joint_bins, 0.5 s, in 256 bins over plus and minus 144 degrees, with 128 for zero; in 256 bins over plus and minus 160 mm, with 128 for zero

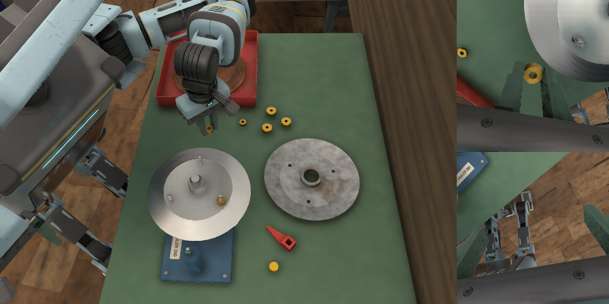R joints 20 136 45 115 -38 91 -131, 354 -247 355, 0 0 -100, 0 -100 0, 110. L joints 129 53 -78 131 -74 101 54, 375 209 184, 1 0 -100, -44 -90 0, 20. Torso joints 356. Base. Camera 712 -210 882, -31 45 -84, 87 49 -6

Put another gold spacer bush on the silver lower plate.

128 128 128 128 128 128 128 255 128 119 128 125 128 127 130 0 128 128 128 128
